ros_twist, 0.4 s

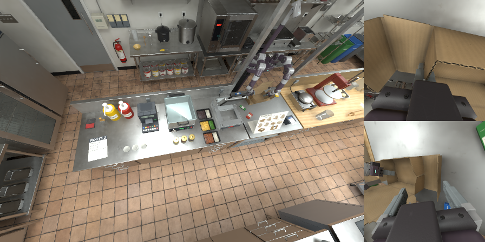R 429 -223 134, 5 57 -82, 19 -81 -56, 94. L 396 112 31, -35 -3 -94, 8 -100 0, 7. Base. Camera 1306 -1551 1540, -41 14 -90, 21 98 6

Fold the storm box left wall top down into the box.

right_twist: {linear: {x: -0.007, y: -0.009, z: -0.003}, angular: {x: 0.08, y: 0.10, z: -0.18}}
right_gripper: {position: 0.094}
left_twist: {linear: {x: 0.000, y: -0.001, z: 0.000}, angular: {x: 0.00, y: 0.00, z: 0.00}}
left_gripper: {position: 0.000}
cmd_vel: {linear: {x: 0.000, y: 0.000}, angular: {z: 0.000}}
